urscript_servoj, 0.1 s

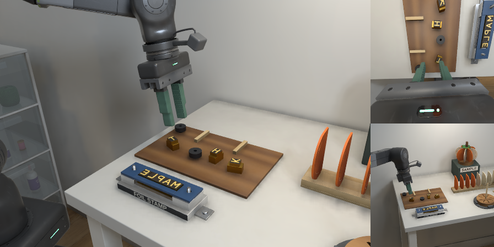R joints -30 16 87 -8 72 -132, 484 136 868, 16 -6 -99, -28 -96 1, 35. Torso joints 196. Camera 688 -443 1144, -27 86 -43, 96 28 -4
servoj([-0.5223, 0.2713, 1.5113, -0.1391, 1.2516, -2.3022])
rq_move(174)
set_torso([0.196])

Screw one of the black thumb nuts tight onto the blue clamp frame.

servoj([-0.5579, 0.3457, 1.4055, -0.0188, 1.3698, -2.3167])
